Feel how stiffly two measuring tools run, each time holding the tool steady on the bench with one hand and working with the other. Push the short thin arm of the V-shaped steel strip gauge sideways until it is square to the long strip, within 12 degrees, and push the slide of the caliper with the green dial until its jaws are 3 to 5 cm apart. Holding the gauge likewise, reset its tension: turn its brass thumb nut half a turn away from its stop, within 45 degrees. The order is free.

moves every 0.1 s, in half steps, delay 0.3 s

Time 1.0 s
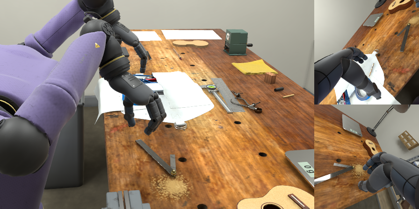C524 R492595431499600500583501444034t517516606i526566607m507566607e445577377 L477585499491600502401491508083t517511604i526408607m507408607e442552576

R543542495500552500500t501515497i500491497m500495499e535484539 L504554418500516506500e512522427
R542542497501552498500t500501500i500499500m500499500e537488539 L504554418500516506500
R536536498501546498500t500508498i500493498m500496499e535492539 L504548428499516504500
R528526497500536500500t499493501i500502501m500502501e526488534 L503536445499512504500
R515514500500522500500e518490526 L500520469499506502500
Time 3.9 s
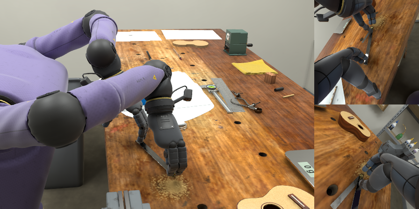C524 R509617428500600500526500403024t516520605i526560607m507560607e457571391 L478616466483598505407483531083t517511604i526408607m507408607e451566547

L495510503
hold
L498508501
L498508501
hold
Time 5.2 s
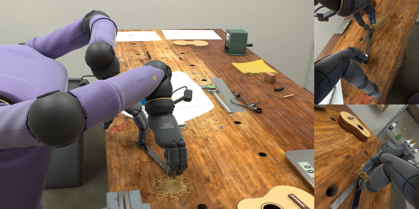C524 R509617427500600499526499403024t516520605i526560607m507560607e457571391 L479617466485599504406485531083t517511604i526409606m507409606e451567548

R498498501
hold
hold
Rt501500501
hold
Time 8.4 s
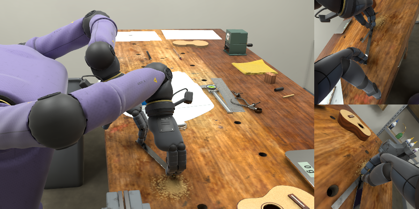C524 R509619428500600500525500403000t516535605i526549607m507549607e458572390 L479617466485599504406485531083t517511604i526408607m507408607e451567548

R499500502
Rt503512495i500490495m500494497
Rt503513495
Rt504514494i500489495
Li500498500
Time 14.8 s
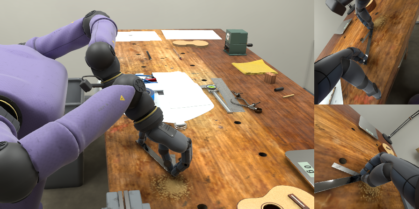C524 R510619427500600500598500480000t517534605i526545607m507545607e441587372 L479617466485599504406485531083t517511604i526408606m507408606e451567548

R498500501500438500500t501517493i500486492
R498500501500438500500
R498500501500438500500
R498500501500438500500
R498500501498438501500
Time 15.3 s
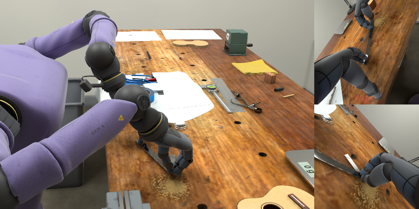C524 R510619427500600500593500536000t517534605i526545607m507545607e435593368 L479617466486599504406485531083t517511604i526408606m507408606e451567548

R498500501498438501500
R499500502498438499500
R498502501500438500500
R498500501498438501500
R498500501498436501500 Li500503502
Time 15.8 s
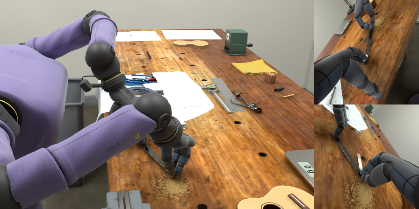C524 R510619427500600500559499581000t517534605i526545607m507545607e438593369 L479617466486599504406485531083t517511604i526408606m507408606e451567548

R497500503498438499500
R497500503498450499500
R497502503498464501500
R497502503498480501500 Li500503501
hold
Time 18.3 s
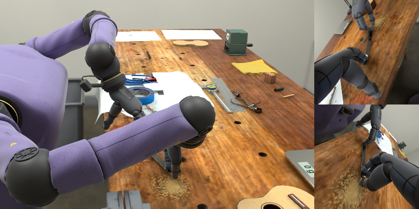C524 R510619427500600501488499599024t517519606i526559607m507559607e451591377 L479617466486599504406485531083t517511604i526408607m507408607e451567548

Ri500497500m500497500
hold
Ri500497500 Li500502500
R498496501m500499500
R498492501
R498488501
R498482508502506499500
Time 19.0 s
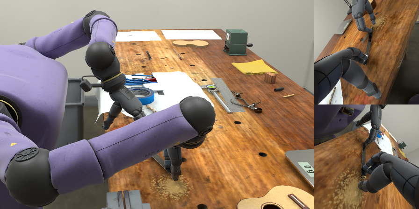C524 R510619427500600501488499599032t517517606i526564606m507564606e451591377 L479617466486599504406485531083t517511604i526408607m507408607e451567548

R497476518505516497500
R497478524509526498500 Li500502501
R496486530511530499500
R495494532511532497500 L495508503
R495496532511532497500
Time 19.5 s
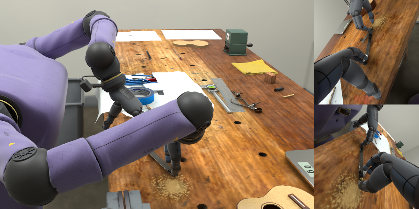C524 R510616429501600502494498600031t517517606i526563606m507563606e450590377 L479617466485599504406485531083t517511604i526408606m507408606e451567548

R495496532511532497500 L495510503i500503501
R497496532511532497500
R497496532511532497500
R495496532511532497500
R496498530511532497500
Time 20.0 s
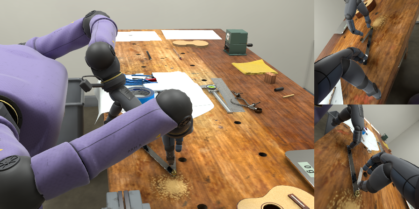C524 R509614437505599511522488597031t517517606i526563606m507563606e445592373 L479617466485599504406485531083t517511604i526408606m507408606e451567548

R495496532511530497500
R496502528509526498500
R497510518507518498500
R497512510504510499500
hold
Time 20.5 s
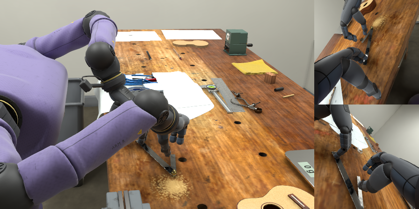C524 R509614446512597519549478584031t517517606i526563606m507563606e440594370 L479617466485599504406485531083t517511604i526408606m507408606e451567548

hold
Li500503502
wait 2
R497498503
R498498506 Li500503501
R498502506501498498500
R497506503
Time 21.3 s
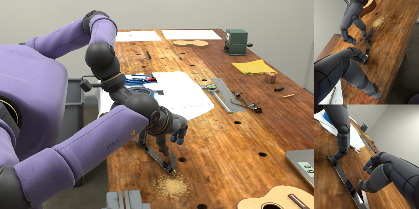C524 R509616448515597521556474579031t517517606i526563606m507563606e439595370 L479617466486599504406485531083t517511604i526408607m507408607e451567548

R498510501
R498510501
R498508501
R498508499e504494501
R498498501e501498502
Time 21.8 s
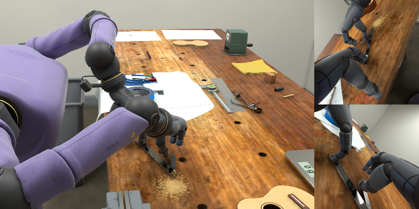C524 R509617449515597521555474579031t517517606i526563606m507563606e439595370 L479617466486599504406485531083t517511604i526408607m507408607e451567548

Re505506504
hold
hold
hold
hold
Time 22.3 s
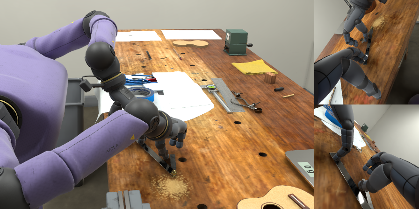C524 R509619449515597521555474579030t517517606i526563606m507563606e439596370 L479617466486599504406485531083t517511604i526408607m507408607e451567548

Rt500499500
R500496500
R502496501
R513496504
R527496506
R534496503
R534498499
R533498495
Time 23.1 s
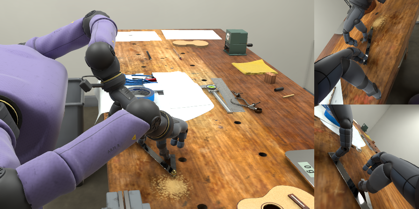C524 R510619449515597521555474579031t517517606i526563606m507563606e440596370 L479617466486599504406485531083t517511604i526408607m507408607e451567548

R534498491
R532496488
R530496483
R526496480
R522494479
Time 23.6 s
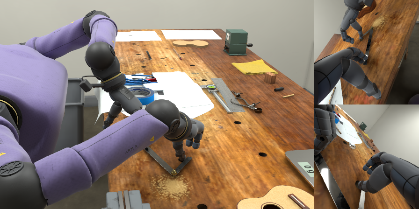C524 R520619448515597521555474579031t517517606i526563606m507563606e446595373 L479617466486599504406485531083t517511604i526408607m507408607e451567548

R512478489
R500462500e505482505
R495468505
R495486503
Li500503501
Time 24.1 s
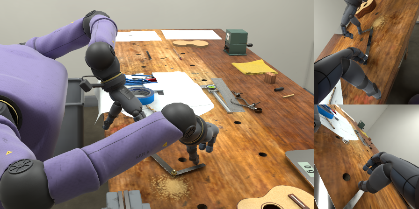C524 R526617443515597521555474579031t517517606i526563606m507563606e448594375 L479617466486599504406485531083t517511604i526408607m507408607e451567548

hold
R499494504500502500500t500494500i500506500m500506500 L495506503
R503478519497508503500t500482500i500518500m500518500 L495494503
R508464538494516507500t500473498i500528500m500525500 L498476508
R511462549493520509500t500478498 L515450533500502500500
R512470553495520511500m500514500 L537434560497504495500i500499500
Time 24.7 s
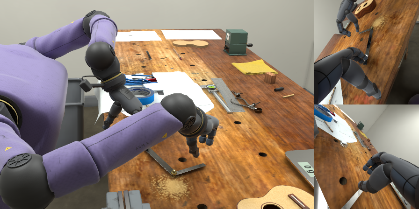C524 R526613443515597521556474579033t517516606i526564606m507564606e448592375 L479617466485599504406485531083t517511604i526408607m507408607e451567548

R515480558495520511500 L555448578496504491500
R514488562493520509500 L564468583496504491500e507500573
R513492564493520509500e537466552 L569484586496504491500e509510571
R515494565493520510500e538466558 L569488586496504491500e510518567
R515492565493520509500e538466565 L569492586496504491500e507520564
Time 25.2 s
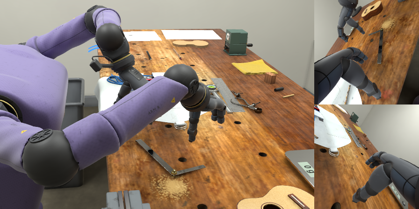C524 R530606455509599514570483569083t517490604i526591607m507591607e457584384 L486606477488599503407488534083t517511604i526409607m507409607e451564558

R515494565493518509500e533470566 L569494586496504491500
R513492564493520509500 L571490587496504491500
R513492564493520509500 L571490587496504491500
R515496565495520511500 L569494588496504491500
R515496565495520511500 L566496589496504491500
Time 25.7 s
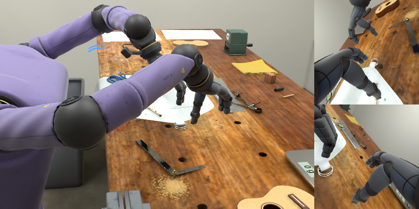C524 R534605472503600507583494556083t517489604i526592607m507592607e466575399 L506604499496600500407497537083t517511604i526408607m507408607e452567576

R513496564493520509500 L564500591496504491500
R514494562493520509500 L561502592496504491500
R516494563493520509500 L561502592496504491500
R513496564493518509500 L559502592496504491500e500528523
R510504561496516507500e507504600 L559504592496504491500e505528512
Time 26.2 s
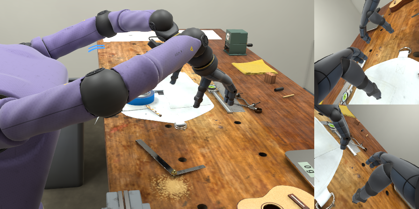C524 R539604488494600501592505539083t517489604i526592607m507592607e473569420 L525603522505600497409506541083t517511604i526408607m507408607e453575589

R508512558496514507500 L559504592496504491500e508530502
R506512554496512505500 L558512589498504491500
R503514547496510505500 L556520582498504491500
R502512536497508503500 L545530563498504493500
R500512529499506502500 L532528542498502493500
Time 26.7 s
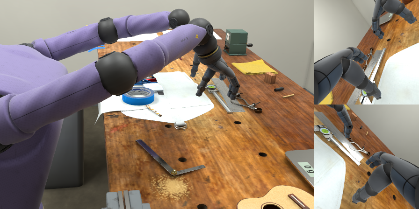C524 R543605505486599498596514523083t517489604i526592607m507592607e476569444 L543604547512599493411514544083t517511604i526408607m507408607e453582595

R496504515500504500500 L513514520
R495500503
L494498498
hold
hold
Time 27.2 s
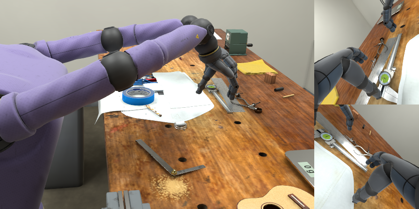C524 R544608515483598497597518516083t517489604i526592607m507592607e475573459 L554610562518598490413520546083t517511604i526408607m507408607e456589592

hold
R495498496 L495498496
R495500495 L493498496
L493498496
R497498495
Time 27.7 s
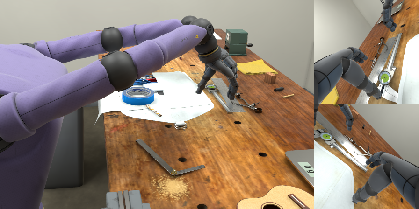C524 R544608514483598497597518516083t517489604i526592607m507592607e475573459 L554611562518598491413520546083t517511604i526408607m507408607e456589592

hold
hold
hold
hold
hold
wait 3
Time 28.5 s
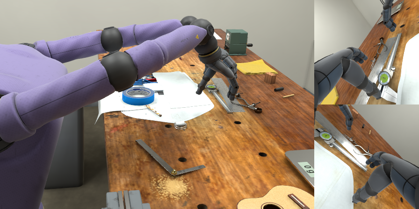C524 R544608514483598497597517516083t517489604i526592607m507592607e475573458 L554611562518598491413520546083t517511604i526408607m507408607e456589592

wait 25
R489516503 L494502500t500494502i500507500m500507500
R483532508 L493508502t500489502i500512500m500512500
R486534506 L493512502499500498500t500489501
R493524502 L493510502t500492501i500501500m500500499
R496512499 L495506503499500498500t500492501i500504500m500501500
Lt500498500i500504500m500504500
Lt500499499i500505500m500505500
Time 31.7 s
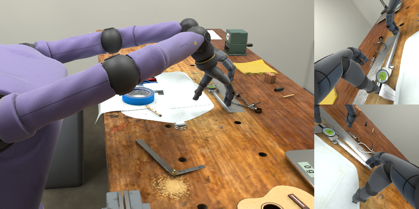C524 R542614515483598497597517516083t517489604i526592607m507592607e476574456 L553613562519598490414521546066t517500606i526419607m507419607e455590594

Li500504500m500504500
Lt500501500m500501500
Lt500488500i500511499m500506500
R496502499 Lt500494500i500504500m500502500
R496506499 Lt500487499i500509499m500504499
R497508497 Lt500506500i500496500m500496500
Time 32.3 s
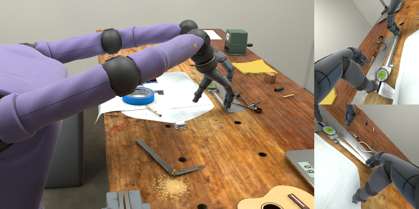C524 R542615515483598497597517516083t517489604i526592607m507592607e476575455 L553614563520598490414522546059t517497606i526423607m507423607e455591595

R497508497 Lt500507500i500496500m500496500
R496508499
R496510499
R496510499
hold
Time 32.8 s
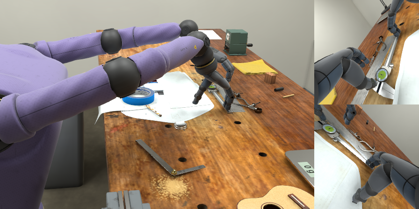C524 R542617515483599497597517517083t517489604i526592607m507592607e477575455 L553614563520598490414522546052t517492606i526425607m507425607e455591595

hold
R496510499
hold
hold
Rm500501500
Ri500501500
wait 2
